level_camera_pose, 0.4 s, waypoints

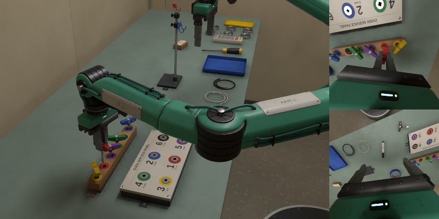R 136 434 1168, 0 100 0, -42 0 -91, 110. L -183 642 836, 1 100 0, -58 0 -81, 12. Camera 760, 0 53 85, 100 0 0
R534609542500600500458500409110 L454660459501600500442500419012

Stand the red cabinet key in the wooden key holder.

R534608542500600500458500409110 L454661459500600500442500418000
